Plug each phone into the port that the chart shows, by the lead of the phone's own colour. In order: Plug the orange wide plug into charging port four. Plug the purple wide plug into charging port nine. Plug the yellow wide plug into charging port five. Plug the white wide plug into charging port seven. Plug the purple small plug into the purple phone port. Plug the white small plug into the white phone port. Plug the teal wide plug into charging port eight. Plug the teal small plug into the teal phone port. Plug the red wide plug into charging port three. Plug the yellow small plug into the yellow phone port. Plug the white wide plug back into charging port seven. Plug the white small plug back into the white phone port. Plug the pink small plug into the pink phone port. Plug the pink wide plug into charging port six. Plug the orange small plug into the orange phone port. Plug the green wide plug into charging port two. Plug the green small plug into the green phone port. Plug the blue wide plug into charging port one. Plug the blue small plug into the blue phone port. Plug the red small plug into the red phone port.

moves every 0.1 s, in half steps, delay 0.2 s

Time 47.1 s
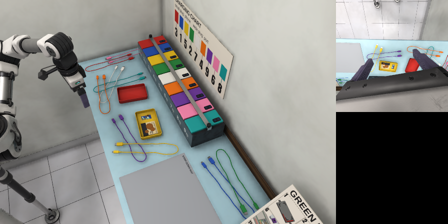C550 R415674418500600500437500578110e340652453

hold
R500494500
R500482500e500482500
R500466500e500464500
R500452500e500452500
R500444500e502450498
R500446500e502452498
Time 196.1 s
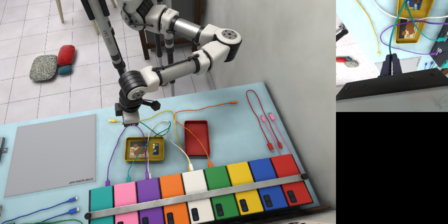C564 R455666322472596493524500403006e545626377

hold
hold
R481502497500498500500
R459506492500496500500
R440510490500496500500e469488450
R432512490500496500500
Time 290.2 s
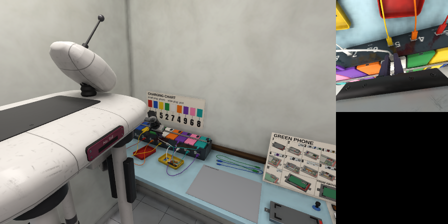C520 R487664563521588543412498548011e392603500

hold
R500500500500500500500
hold
hold
hold
R500500500500500500515
R500500500500500500512
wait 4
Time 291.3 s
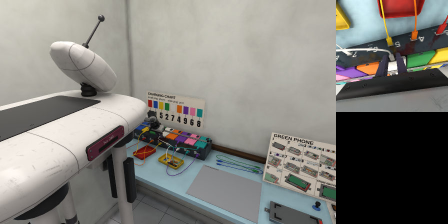C520 R487664563522588543412498548026e392603500

R498494499
R495476494501500498500
R484462485500492500505
R460454477496472502500
R441458472489454504500e487452480
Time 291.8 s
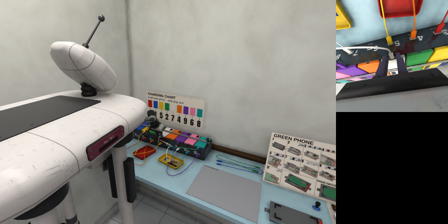C520 R485660561521587544412498547023e390601499

R427462474486440505500e489448479
R425472480488434503500e492456481
R423486492489430501500e494470485
R426498504492430501500e499480492
R426504511493430500500e501486496
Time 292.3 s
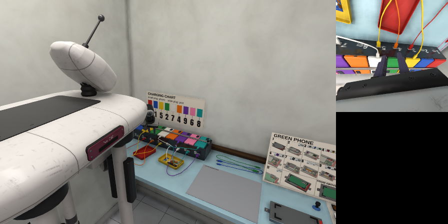C520 R470651556500591542400498504028e388592495

R426506514496430499500e500490497
R426508514496430499500e501494498
R429508514496432499500e503496500
R429508514496432499500
R428506515496432499500
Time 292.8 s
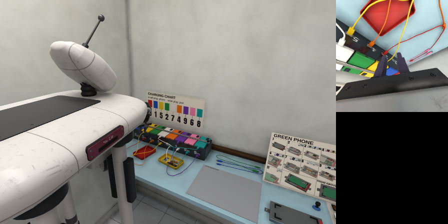C520 R451652558478593530417499444028e387589493

R429506514497430498500
R429506514497430498500e497506500
R427508512497432498500e496506499
R428506515498432496500e496506499
R428508515500430497500
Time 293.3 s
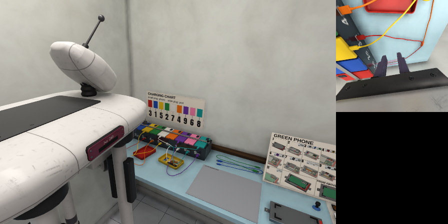C520 R430654562467594508471498404028e387590493

R428508515500432497500
R426512514500432497500
R423520514500434497500
R425532516498440499500e496524505
R424544517500444500500e496528505
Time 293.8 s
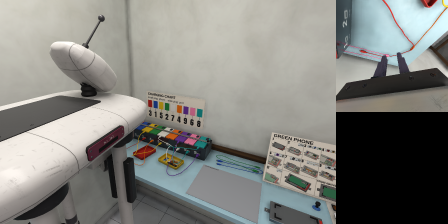C520 R411657566471595489531498405028e384595493

R423552519502448501500e497536508
R425560518500452500500e500546510
R434564517500458500500e504546511
R449564517500468500500e510542513
R470554512502482501500
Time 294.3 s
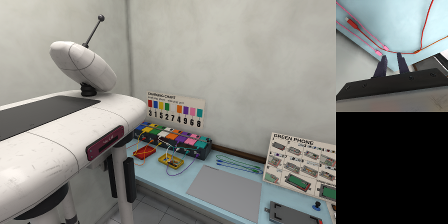C520 R394669569479595478568497426028e384603495

R488540509502492501500
R498520503
hold
hold
hold
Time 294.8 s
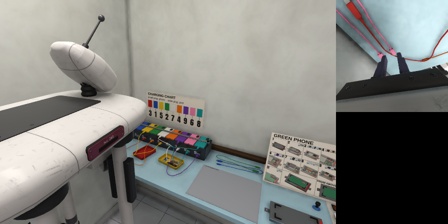C520 R388679572482595476576498435028e386611497

hold
R500516493500496503496
R500532487501494506500
R499540489501494506500
R501532496500498503506
R501518498
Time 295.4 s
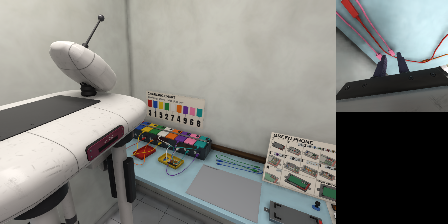C520 R388682570480595475578500437028e385612497

hold
hold
R500504500500500500476
hold
hold
hold
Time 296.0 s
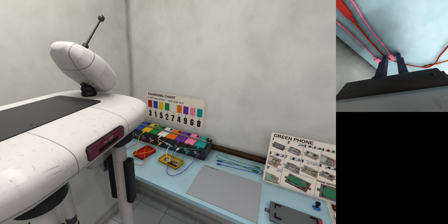C520 R388686570479595476578502438024e385614497

hold
hold
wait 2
R504484501
R508464503498504499500
R512446507497520500500
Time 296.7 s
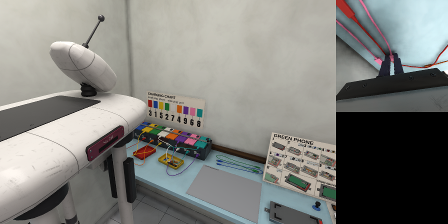C520 R388686570479595476578502438011e385614497

R515440507499538502500e503458500
R520436507498554503500e502446494
R522434507498564506500
R526432509497570508500
R524432511497572508500
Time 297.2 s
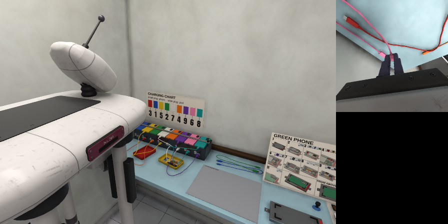C520 R392671571471594481556501417011e385605496

R522430514497572510500e499448484
R523426520500572513500e501444483
R523422525502572517500e502444481
R522420530504574518500e496452479
R520420530505574519500e481476475
